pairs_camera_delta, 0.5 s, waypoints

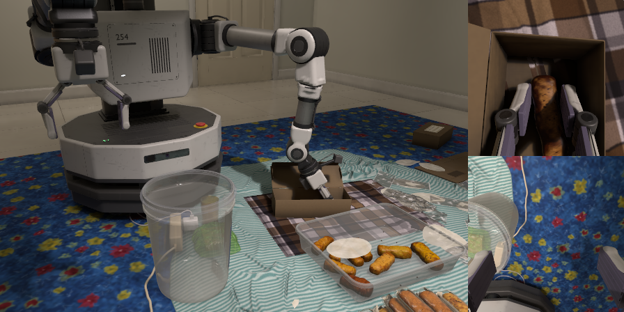R -231 -38 604, 0 94 35, -89 17 -43, 96. L 317 154 1227, 55 80 25, 3 28 -96, 30. Camera 611, 0 -94 -35

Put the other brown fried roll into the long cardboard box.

R: position x=+0 y=+0 z=+0 rotation rx=+0.0 ry=-0.1 rz=+0.0 | L: position x=+0 y=-68 z=-43 rotation rx=-5.7 ry=-4.5 rz=-1.0
